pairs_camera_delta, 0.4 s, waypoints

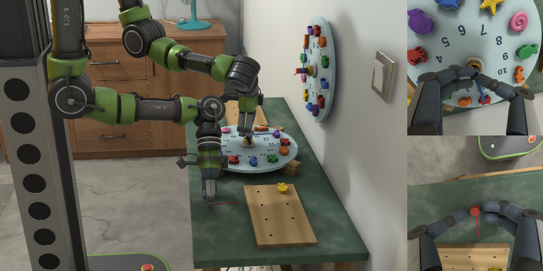R 17 175 1275, 1 93 38, -3 -38 93, 26, tips 0 -22 129, 12 21 130, -12 21 130. L 134 -7 1478, 3 86 50, 31 -49 82, 3, tips 0 10 128, 12 -9 131, -12 -10 130. Base. Camera 728, -1 -90 -44

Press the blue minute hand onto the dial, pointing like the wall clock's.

R: position x=+0 y=+0 z=+0 grip=+1 thumb thumb_x=+0 thumb_y=+0 thumb_z=+0 index index_x=+0 index_y=-1 index_z=+0 middle middle_x=+0 middle_y=+0 middle_z=+1 | L: position x=-1 y=+16 z=+8 rotation rx=+0.0 ry=+0.2 rz=+0.2 grip=-2 thumb thumb_x=+0 thumb_y=-14 thumb_z=-10 index index_x=+0 index_y=+13 index_z=-7 middle middle_x=+0 middle_y=+10 middle_z=-5 | base forward=+0 left=+0 turn_left=+0.0
